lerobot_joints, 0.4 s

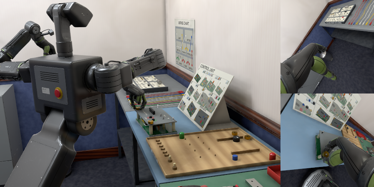R joints 96 1 -107 90 79 -107 153, 449 -18 83, 0 -1 -100, 40 -92 1, 19, tips 16 29 124, 24 62 125, 6 64 125, -10 43 56, -22 42 51. L joints 106 104 -63 117 86 -99 30, 300 501 321, -1 0 -100, -94 -35 1, 96, tips 15 12 123, 21 -106 124, 4 -106 125, -13 -107 122, -28 -104 102. Torso joints 356. Base. Camera -821 -1066 579, 75 61 -25, 62 -78 -5
{"right_j1.pos": 95.8, "right_j2.pos": 1.4, "right_j3.pos": -106.9, "right_j4.pos": 89.9, "right_j5.pos": 79.5, "right_j6.pos": -107.1, "right_j7.pos": 153.3, "right_grip.pos": 20, "right_thumb_x.pos": 15.6, "right_thumb_y.pos": 28.9, "right_thumb_z.pos": 124.0, "right_index_x.pos": 24.2, "right_index_y.pos": 62.0, "right_index_z.pos": 124.9, "right_middle_x.pos": 6.3, "right_middle_y.pos": 64.0, "right_middle_z.pos": 125.1, "right_ring_x.pos": -10.1, "right_ring_y.pos": 43.4, "right_ring_z.pos": 55.6, "right_little_x.pos": -21.9, "right_little_y.pos": 41.7, "right_little_z.pos": 50.6, "left_j1.pos": 106.3, "left_j2.pos": 103.8, "left_j3.pos": -62.6, "left_j4.pos": 117.1, "left_j5.pos": 86.4, "left_j6.pos": -99.0, "left_j7.pos": 29.7, "left_grip.pos": 100, "left_thumb_x.pos": 15.1, "left_thumb_y.pos": 12.0, "left_thumb_z.pos": 123.1, "left_index_x.pos": 21.1, "left_index_y.pos": -105.7, "left_index_z.pos": 124.2, "left_middle_x.pos": 4.0, "left_middle_y.pos": -106.2, "left_middle_z.pos": 125.3, "left_ring_x.pos": -12.5, "left_ring_y.pos": -106.9, "left_ring_z.pos": 121.5, "left_little_x.pos": -28.1, "left_little_y.pos": -104.4, "left_little_z.pos": 102.2, "t1.pos": 355.9, "forward.pos": 0.0, "left.pos": 0.0, "turn_left.pos": 0.0}

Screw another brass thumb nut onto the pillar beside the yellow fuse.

{"right_j1.pos": 95.8, "right_j2.pos": 1.5, "right_j3.pos": -106.8, "right_j4.pos": 90.0, "right_j5.pos": 79.3, "right_j6.pos": -107.1, "right_j7.pos": 153.0, "right_grip.pos": 35, "right_thumb_x.pos": 14.5, "right_thumb_y.pos": 22.8, "right_thumb_z.pos": 124.1, "right_index_x.pos": 24.4, "right_index_y.pos": 70.9, "right_index_z.pos": 125.0, "right_middle_x.pos": 6.6, "right_middle_y.pos": 71.0, "right_middle_z.pos": 125.1, "right_ring_x.pos": -10.1, "right_ring_y.pos": 41.4, "right_ring_z.pos": 59.6, "right_little_x.pos": -21.9, "right_little_y.pos": 40.7, "right_little_z.pos": 53.6, "left_j1.pos": 106.3, "left_j2.pos": 103.7, "left_j3.pos": -62.7, "left_j4.pos": 117.1, "left_j5.pos": 86.3, "left_j6.pos": -99.0, "left_j7.pos": 29.7, "left_grip.pos": 100, "left_thumb_x.pos": 15.1, "left_thumb_y.pos": 12.0, "left_thumb_z.pos": 123.1, "left_index_x.pos": 21.1, "left_index_y.pos": -105.6, "left_index_z.pos": 124.2, "left_middle_x.pos": 4.0, "left_middle_y.pos": -106.2, "left_middle_z.pos": 125.3, "left_ring_x.pos": -12.5, "left_ring_y.pos": -106.9, "left_ring_z.pos": 121.5, "left_little_x.pos": -28.1, "left_little_y.pos": -104.4, "left_little_z.pos": 102.2, "t1.pos": 356.0, "forward.pos": 0.0, "left.pos": 0.0, "turn_left.pos": 0.0}
